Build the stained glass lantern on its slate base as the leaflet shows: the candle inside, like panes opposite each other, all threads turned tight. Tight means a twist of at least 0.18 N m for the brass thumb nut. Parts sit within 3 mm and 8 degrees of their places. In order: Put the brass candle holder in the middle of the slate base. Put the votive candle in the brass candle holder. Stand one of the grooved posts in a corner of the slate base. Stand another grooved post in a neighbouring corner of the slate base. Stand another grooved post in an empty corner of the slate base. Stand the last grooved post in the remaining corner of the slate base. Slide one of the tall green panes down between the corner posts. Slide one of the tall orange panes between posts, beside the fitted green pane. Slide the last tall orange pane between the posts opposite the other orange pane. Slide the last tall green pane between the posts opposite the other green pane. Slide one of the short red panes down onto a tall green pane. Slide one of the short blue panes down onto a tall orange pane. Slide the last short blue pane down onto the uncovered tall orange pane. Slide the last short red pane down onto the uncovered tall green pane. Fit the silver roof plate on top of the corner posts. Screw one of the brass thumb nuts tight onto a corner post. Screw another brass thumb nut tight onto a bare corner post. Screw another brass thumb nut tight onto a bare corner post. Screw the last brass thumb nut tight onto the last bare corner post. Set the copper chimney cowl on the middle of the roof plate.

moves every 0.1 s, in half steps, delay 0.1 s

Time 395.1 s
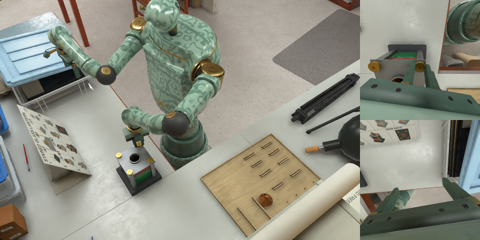C550 R351758549500600500434500575110e406732512 L440798460500600501593500537040e488709419

L503498501
hold
hold
hold
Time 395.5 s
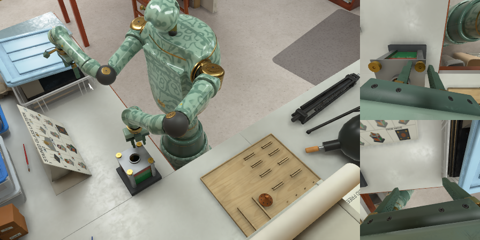C550 R351758549500600500434500575110e406732512 L440798460500600501593500537040e488708419

L501482502
L509464499500498500500
L539466486500486500500
L575480472500474500500
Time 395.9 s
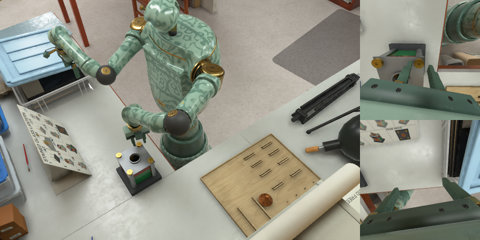C550 R351758549500600500434500575110e406732512 L443793459500600501591500541040e493705417

L603496463500466500500
L619508459499460498500
L624514458499458498500e642524475
L624514458499458498500e659550490
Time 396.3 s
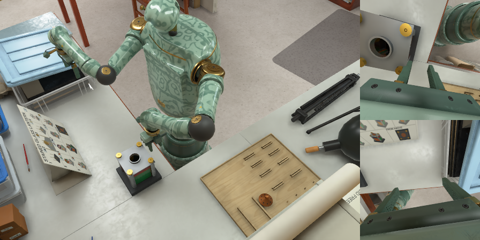C550 R351758549500600500434500575110e406732512 L467794450499600501577500564040e519707411

L625514457499458498500e675558510
L625516457499458498500e680554536
L625514457499458498500e679544563
L625514457501458497500
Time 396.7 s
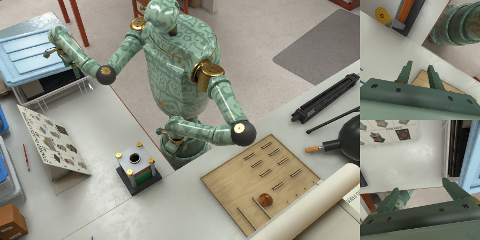C550 R351758549500600500434500575110e406731512 L493797441499600501553500585040e558718418

L626514454501458497500
L626516454498458497500e630514615
L626516454498458497500e605502618
L626516454498458497500e583498618
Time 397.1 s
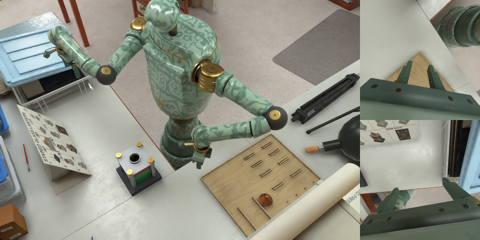C550 R351758549500600500434500575110e406732512 L519800431499600500524500597040e587721442

L627514456499456498500e562496610
L627514456499458498500e547494599
L626514454499458498500e531500583
L626516454499458498500e522500565
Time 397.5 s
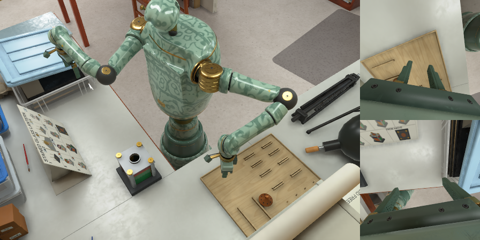C550 R351758549500600500434500575110e406732511 L546803421499600500493500600040e598721464

L626514454499458498500e512502547
L624514456499458498500e508504533
L626514454499458498500e505512526
L621514455499460498500e501514509
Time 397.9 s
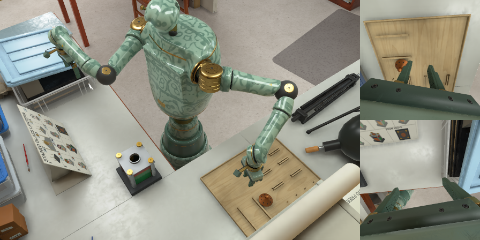C550 R351758549500600500434500575110e406731512 L572806411499600500462500593040e601723472

L605518463499464498500e498518497
L582522472498472497500e497516492
L548524482498484497500e496516491
L519524492e498514489
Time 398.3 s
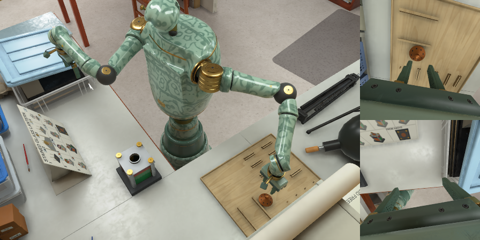C550 R351757549499600500434500575110e406731512 L590811405499600500444500583040e600726471

L505518497e496510493
L501510497e498508497
L500506500500500500500
hold
